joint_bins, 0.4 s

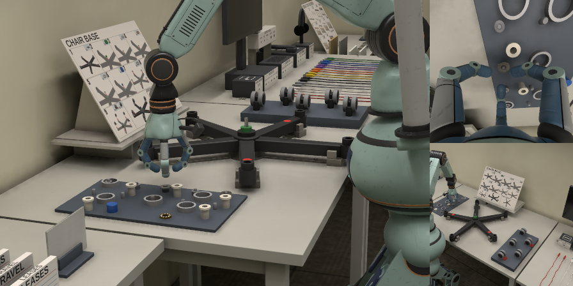R joints -25 43 96 -6 35 -24, 461 230 52, 0 0 -100, 59 80 -1, 34, tips 0 -25 133, 22 12 133, -21 12 132. Torso joints 285. Base. Camera -206 1663 582, 34 -90 -28, -94 -35 -2

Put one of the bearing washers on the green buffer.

127 130 126 128 128 129 62 128 128 128 128 128 128 128 128 128 128 128 128 128
